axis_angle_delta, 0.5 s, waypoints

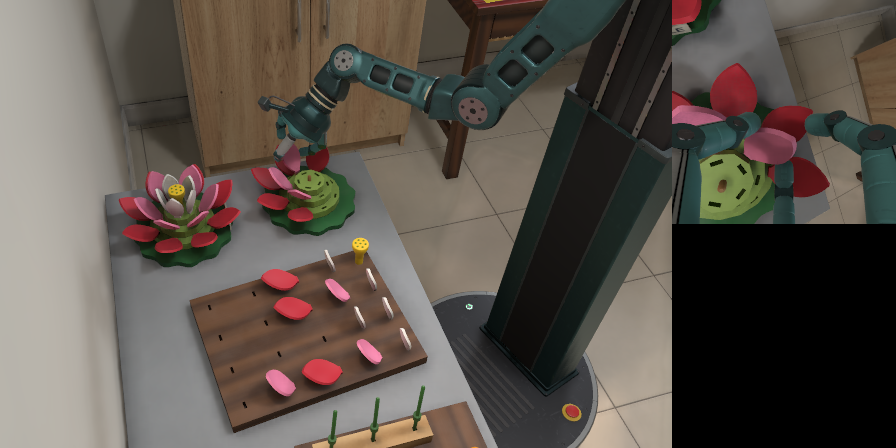R 354 -438 104, 15 -43 -89, -90 -43 5, 47, tips 0 -33 152, 26 15 151, -29 17 152. Base. Camera 913 504 1057, -40 -55 -74, -83 56 3

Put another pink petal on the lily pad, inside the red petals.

position: 0.0 0.0 -0.2; gripper: 4.5; thumb: 0.0 0.2 0.0; index: 0.1 0.0 0.0; middle: 0.3 -0.2 0.0
base: 0.0 0.0 0.0
